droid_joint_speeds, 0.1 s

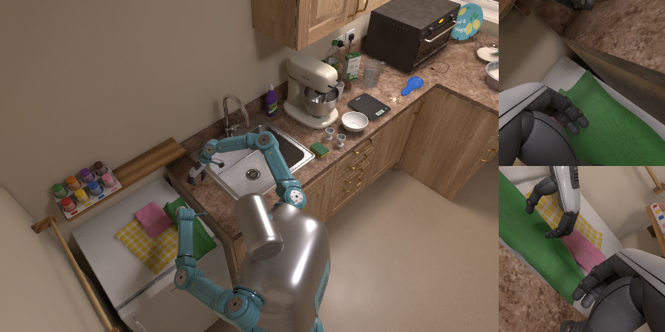R joints 119 51 -128 75 -44 43 121, 603 -321 986, 12 -7 -99, 52 85 0, 28, tips 15 25 124, 21 68 126, 4 68 125. L joints 72 -7 -66 63 35 -68 31, 575 -123 906, 2 1 -100, -84 54 -1, 52, tips 15 -14 124, 21 -80 126, 4 -81 126. Torso joints 291. Base. Camera -193 579 2399, 32 -58 -75, -91 -41 -6

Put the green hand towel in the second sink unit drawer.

[0.00, 0.02, 0.01, 0.00, 0.01, 0.03, -0.02, 0.71, 0.000, 0.000, 0.000, 0.000, 0.000, 0.000, 0.000, 0.000, 0.000, 0.06, -0.04, -0.09, -0.17, 0.09, 0.08, 0.07, 0.46, 0.000, 0.000, 0.000, 0.000, 0.000, 0.000, 0.000, 0.000, 0.000, 0.001, 0.000, 0.000, 0.00]
